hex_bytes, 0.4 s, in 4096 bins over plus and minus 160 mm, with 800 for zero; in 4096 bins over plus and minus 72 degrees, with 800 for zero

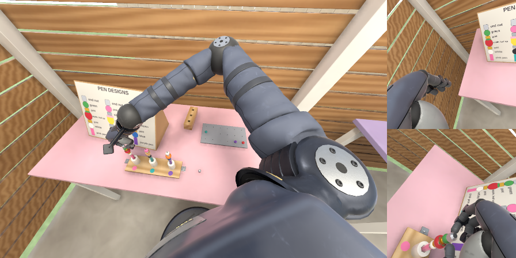R -282 467 274, 1 100 1, -97 1 25, 8, tips 17 30 106, 18 63 108, 7 43 72, -10 40 62, -22 40 56. L -514 183 53, 0 100 0, 56 0 -83, 96, tips 15 12 123, 21 -106 124, 4 -106 125, -13 -107 122, -28 -104 102. Base. Head -34 52. Camera 625, 0 79 62, 100 0 0

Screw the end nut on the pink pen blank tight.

7F881A7F87FB7FC54BE8F80080080080080080080080080080080181B8027F6812800800800800800800000800800800800800800800800800800800800800800800800800800800800
